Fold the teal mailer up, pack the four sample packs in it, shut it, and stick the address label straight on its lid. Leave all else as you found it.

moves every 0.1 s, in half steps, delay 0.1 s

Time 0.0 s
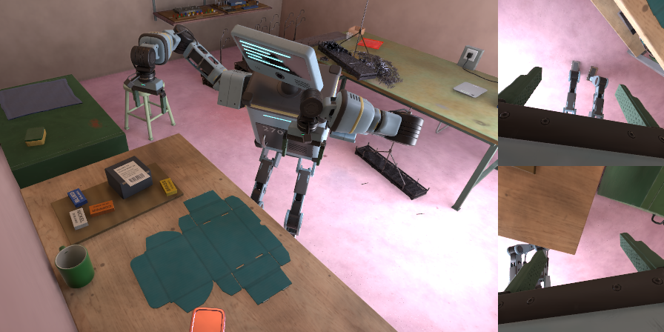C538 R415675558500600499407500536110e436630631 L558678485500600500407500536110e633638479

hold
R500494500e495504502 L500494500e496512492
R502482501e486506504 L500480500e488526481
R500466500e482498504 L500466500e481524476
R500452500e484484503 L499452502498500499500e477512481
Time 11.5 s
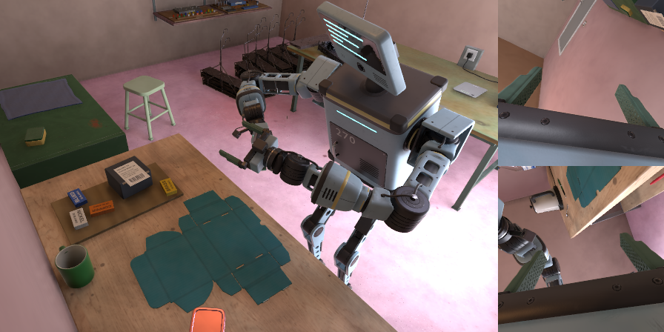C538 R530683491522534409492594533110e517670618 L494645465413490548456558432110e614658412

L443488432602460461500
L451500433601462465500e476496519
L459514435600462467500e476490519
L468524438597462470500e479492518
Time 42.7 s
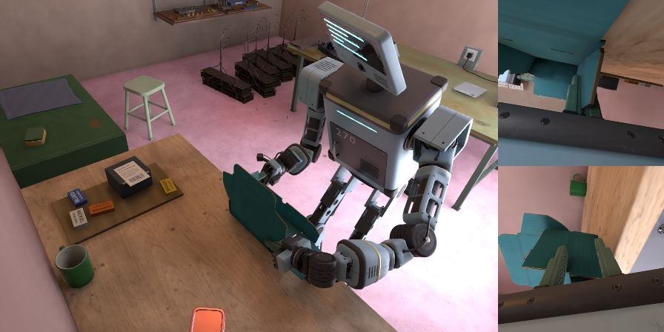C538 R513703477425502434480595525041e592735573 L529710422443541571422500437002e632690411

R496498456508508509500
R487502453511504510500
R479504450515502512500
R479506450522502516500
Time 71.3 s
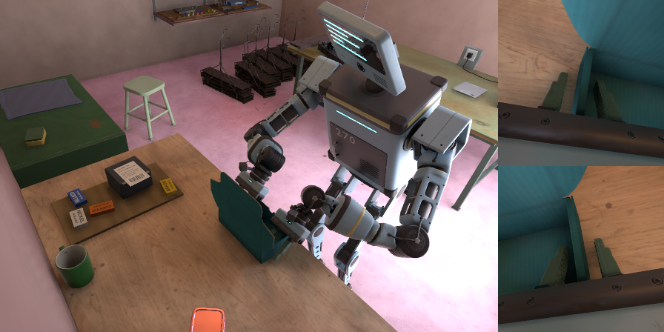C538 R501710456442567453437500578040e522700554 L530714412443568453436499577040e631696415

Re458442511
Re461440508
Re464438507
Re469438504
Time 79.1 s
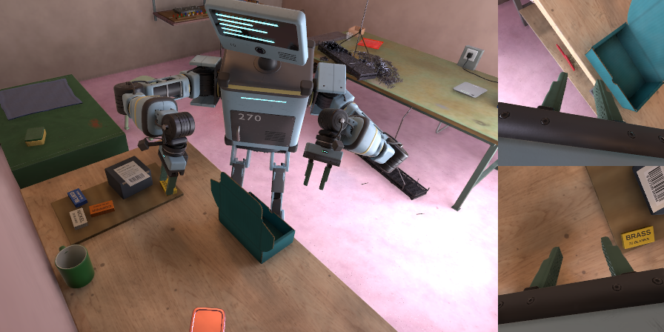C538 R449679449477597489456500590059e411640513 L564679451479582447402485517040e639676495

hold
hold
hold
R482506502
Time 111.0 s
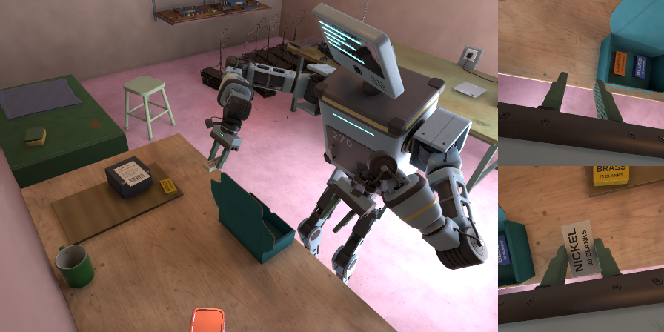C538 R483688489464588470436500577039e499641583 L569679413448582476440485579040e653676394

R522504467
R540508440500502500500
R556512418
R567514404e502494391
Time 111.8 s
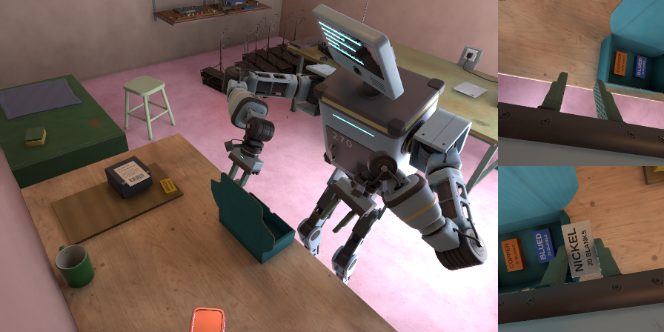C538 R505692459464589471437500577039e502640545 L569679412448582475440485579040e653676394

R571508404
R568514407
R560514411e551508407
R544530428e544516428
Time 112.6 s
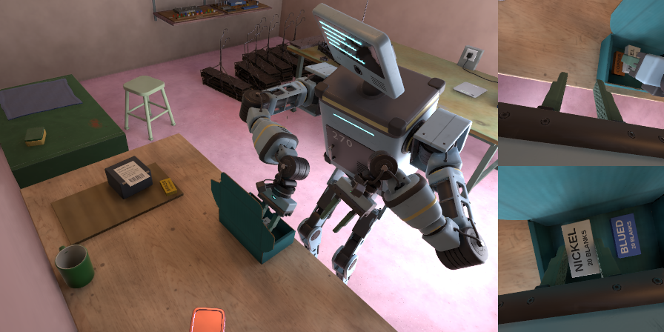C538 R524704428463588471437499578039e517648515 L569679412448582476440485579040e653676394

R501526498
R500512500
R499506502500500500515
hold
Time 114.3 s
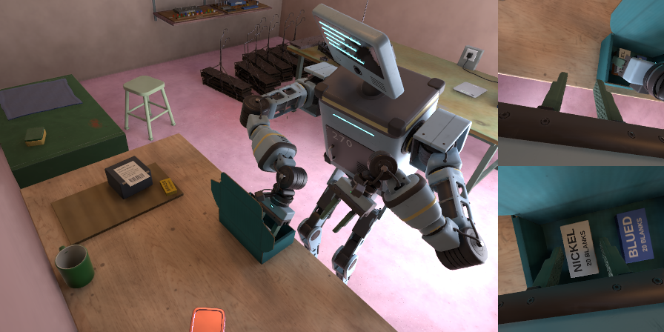C538 R524709428463588471437500578054e517650515 L569679412448582476440485579040e653676394

R503442510
R500430519e490458518
R483434538e476458538
R463450559e462468561
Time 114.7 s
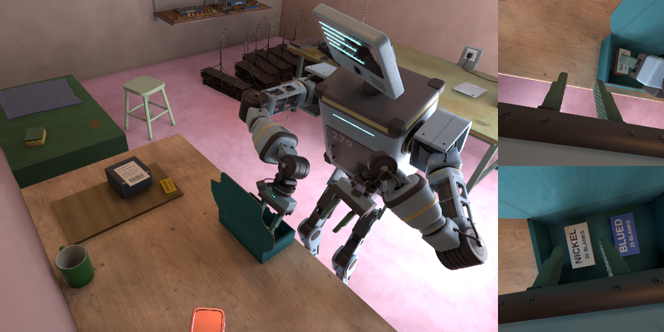C538 R524696431463588470437500577054e514642520 L569679412448582476440485579040e653676394

R442470582e450482584
R431484597e445492604
R424492603e451496612
R424492603e460496617
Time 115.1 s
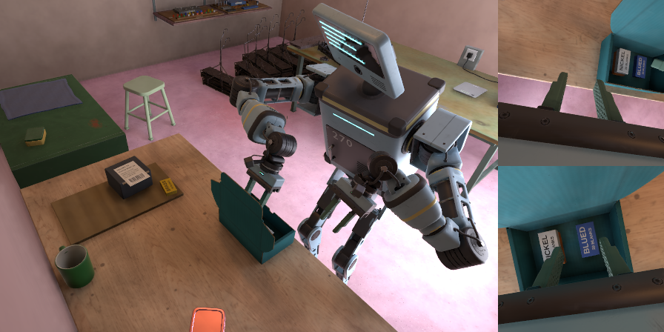C538 R512691449463588470437500577054e503639541 L569679412448582476440485579040e653676394

R424492603e469502614
R423494600501502498500e479506611
R413496586503504497500e488504595
R403500572504508493504e496504575
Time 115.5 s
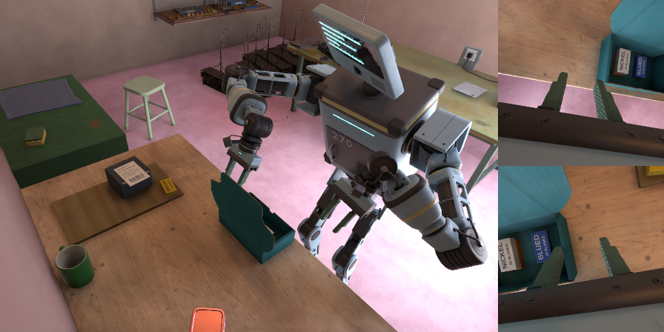C538 R495689471464588470437500578054e498640565 L569679413448582476440485579040e653676394

R393510552509512486500
R383512534512516485516
R378514524512518483500
R379514520512516485514
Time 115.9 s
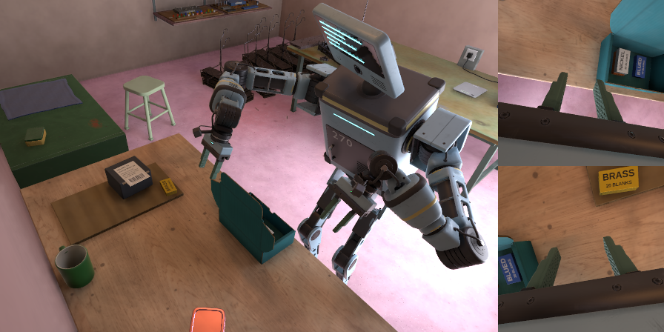C538 R471690481470593480445501584073e498642568 L569679413448582476440485579040e653676394

R390508519510512489500
R406502516507510492504
R431498510
R458498507
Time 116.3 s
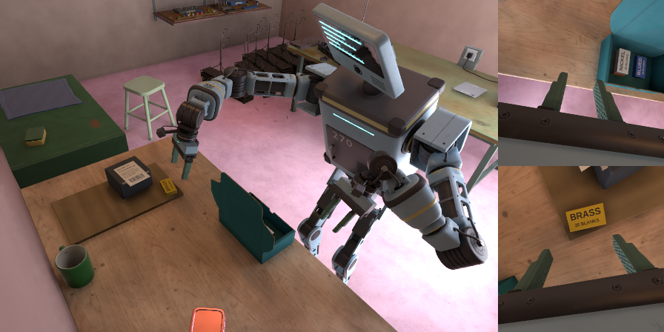C538 R448692485478597488453500588090e498644558 L569679412448582475440485579040e653676394

R480496502
R494498500
Re501490498
hold
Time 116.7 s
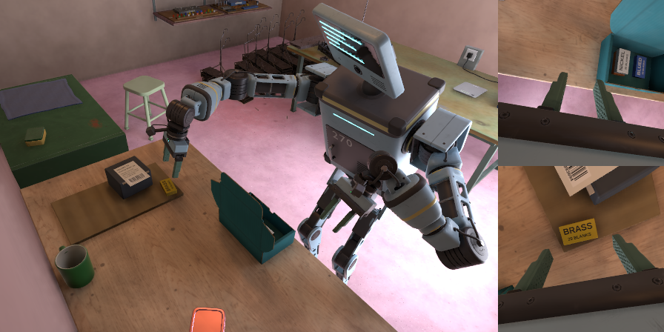C538 R445691485477597488453500588090e499644557 L569679413448582476440485579040e653676394

hold
R499512497
R495526496500498500500
R494544494500496500500
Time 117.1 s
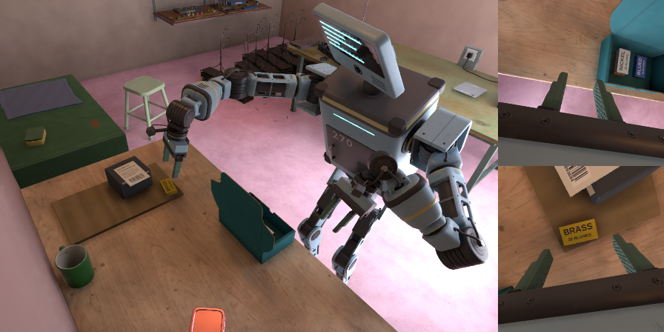C538 R444693485477597488452500588090e499644556 L569679413448582476440485579040e653676394

R492556491500496500500
R491562490500496500500
R490558492
R493546496
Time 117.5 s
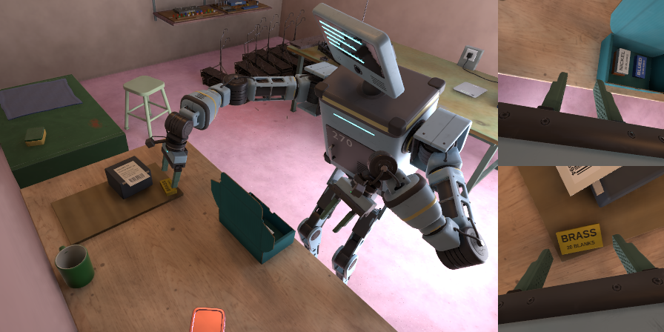C538 R442705483478597487450500587090e499651553 L569679412448582476440485579040e653676394

R497532497
R497516497
R498508499
R500502500
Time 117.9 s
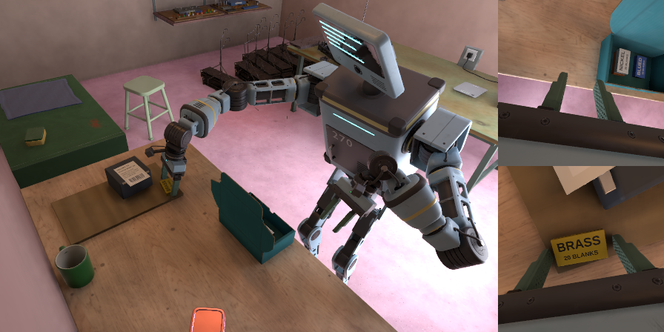C538 R441711482478597487450500586090e499653551 L569679412448582476440485579040e653676394

hold
hold
R500500500500500500480
hold
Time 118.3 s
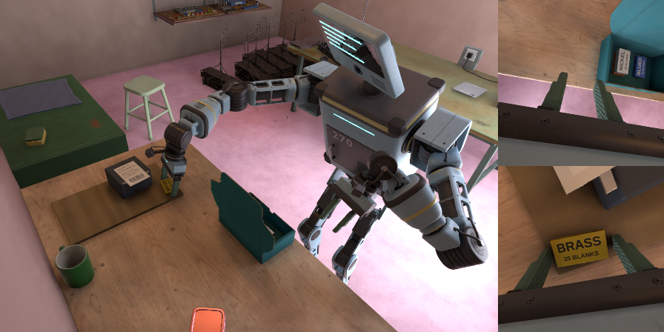C538 R441711482478597487450500587088e499653552 L569679412448582476440485579040e653676394

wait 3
R500500500500500500496
hold
hold
R502486501
R503470503
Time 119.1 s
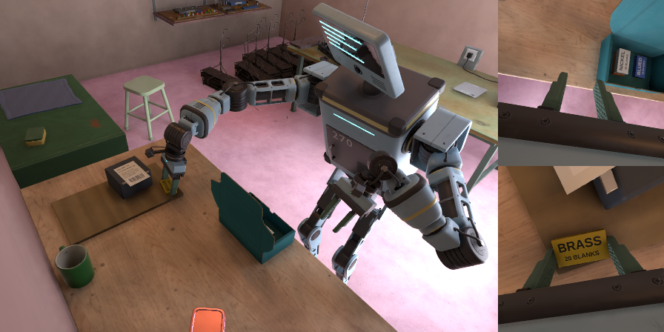C538 R442711482478597487450500587073e499653552 L569679412448582476440485579040e653676394

R509446503
R520432505500498500500e495460520
R540432499500496500500
R561446494500496500500
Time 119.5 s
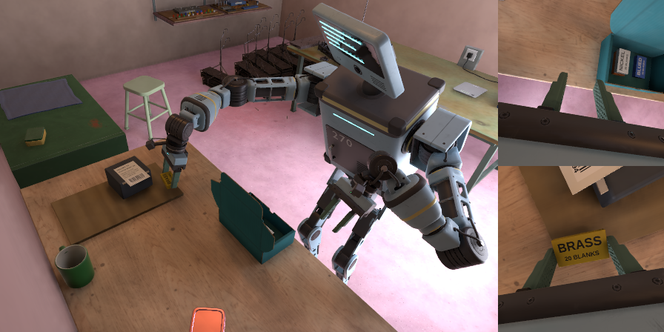C538 R445699483477596487449500586073e498646557 L569679412448582476440485579040e653676394

R588464484500492500500
R607480478501490498500
R619488475501490498500e500486517
R624492473501490498500e502484507
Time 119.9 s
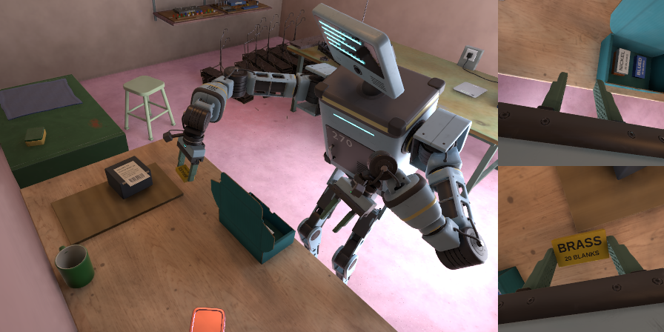C538 R465692480478597486444500583073e498642562 L569679413448582476440485579040e653676394

R620492469500490500500e502490494
R616496464501490498500e503492478
R604498451501492498500e507490456
R590504436501494498500e511492436
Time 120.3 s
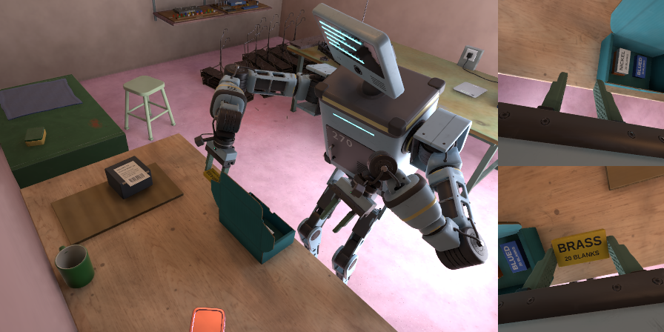C538 R490691473479597484438500579073e499640557 L569679413448582476440485579040e653676394

R576510420e518500417
R565510410e525502409
R555518413e529510410
R548528423e529516421
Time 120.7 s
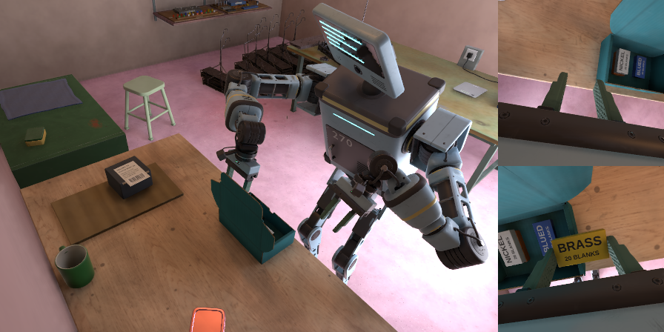C538 R506693456480597484437500578073e504641538 L569679412448582475440485579040e653676394

R530538443497500501500e524518443
R516548461
R503550478
R499548489
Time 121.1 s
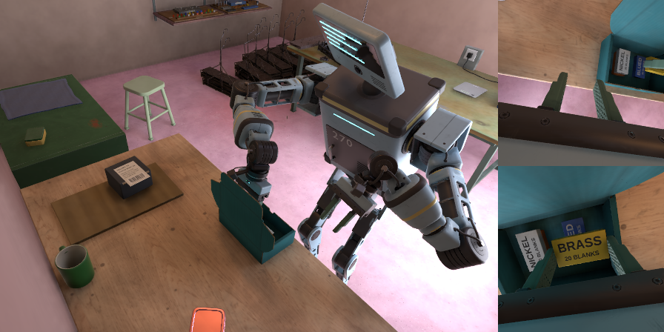C538 R512702445480597484437500578073e508646529 L569679412448582476440485579040e653676394

R499534497
R500522500
R500510500
R500504500500500500510
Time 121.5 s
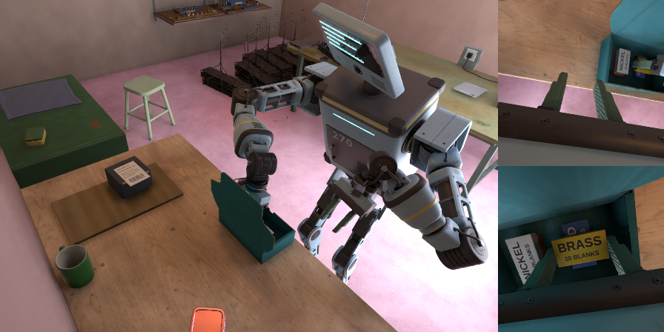C538 R511709444480597484437500578073e508649528 L569679412448582476440485579040e653676394

R500502500500500500509
hold
hold
hold
hold
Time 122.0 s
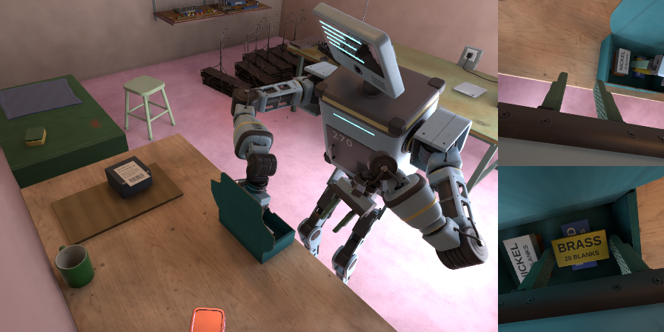C538 R511709444480597484437500578082e508649528 L569679412448582476440485579040e653676394

R501484503 L489500494499512502500
R503466503 L477500488497528503500
R506442508500496500500e496464511 L461500478496550507500
R507428517497490501500 L448502472495566509500
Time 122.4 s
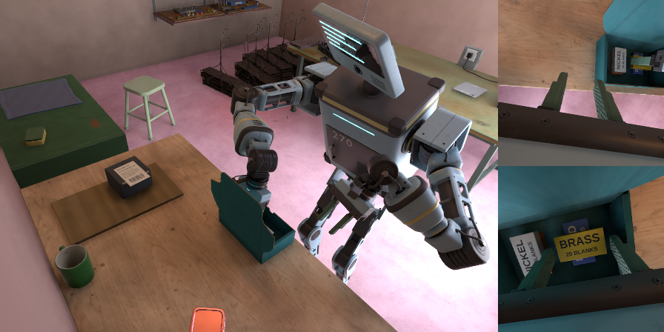C538 R512703445480597483436500577082e508645529 L564679410442580486458486589040e655676394

R502432530491478501500 L441502467492574510500e507496498
R495446545487464500494 L439500468492576512500e488494498
R482460557483448500500 L439500468492576512500
R470470562478436501500 L439500468492576512500
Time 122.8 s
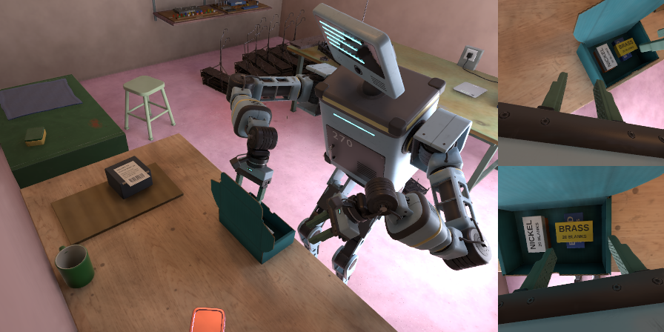C538 R511690454485594470418505558076e502641545 L551680403437576517513489599040e652676394

R462474557477434500492 L441498469490574511500
R453476545477438500500e485524599 L447502471490566509500
R448478535478440501500e494518574 L454504474493558508500
R443478525480440504492e497524552 L462504476494550506500
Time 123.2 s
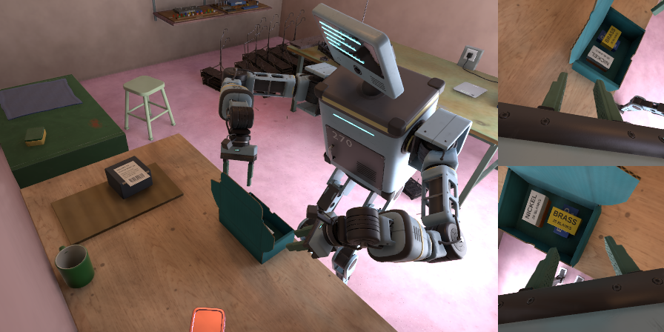C538 R501685464503587451401510513068e498646567 L540680397447573543559495580040e634671397

R440478513480440504500e499544523 L468502483494538506500
R439480506478438501491e500558494 L475502485494530504500
R441482494478440501500e502556463 L485500488497518503500
R444488483480444502500e504538438 L493502496497508501500
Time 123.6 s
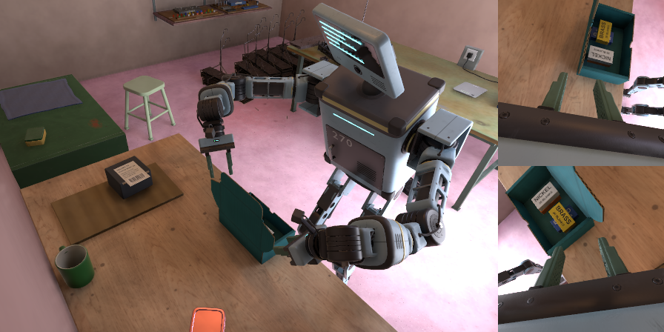C538 R488680466526579444406508467051e498656567 L534681394456573553577500564040e622664401

R452490475482448504489
R460488476484458503500 L501500498500500500500
R470492481489468502500
R484498490495484502500
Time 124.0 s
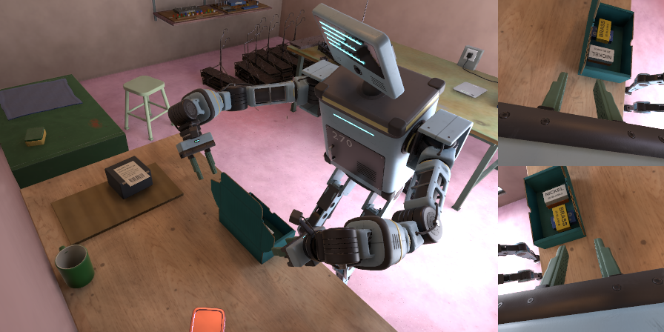C538 R480677461543573447421501438040e499657551 L534681394457573553577500563040e621663401

hold
hold
R500500500
R504504495 L496506505
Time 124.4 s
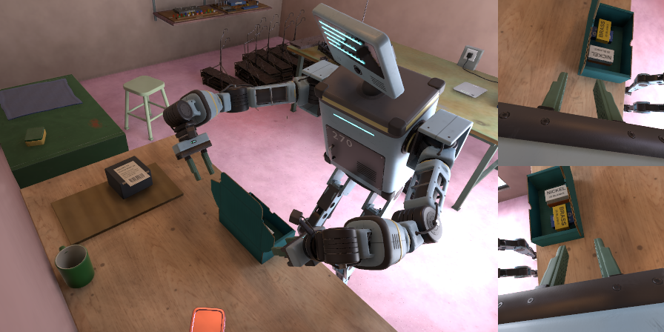C538 R479677461543573447422500437040e500657550 L534681394457573553577500563040e621663401

R508510488 L492512510
R517520481 L485520520
R524526474500500500495 L478526526500500500495
R527528471 L476530528
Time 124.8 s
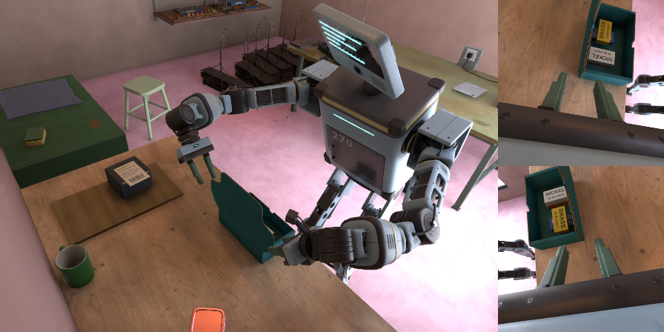C538 R482681457543573447422500437038e500659549 L531685398457573553577500563035e620666402

R525526471500500500493 L478530526500500500495
R520520477 L484522522
R513514486 L489514513
R506506494 L494508506
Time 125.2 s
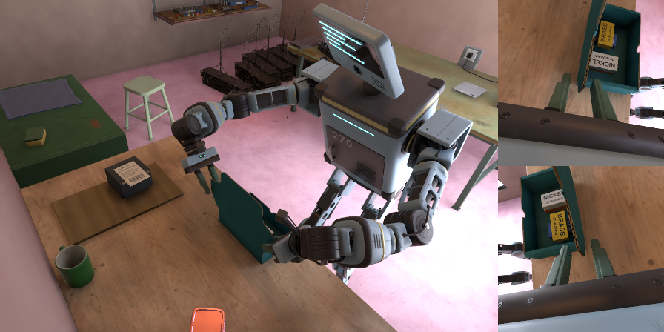C538 R487685452543573447422500437031e501662546 L527690402457573553577500563030e618669404

hold
hold
R500500500500500500469 L500500500500500500470
hold
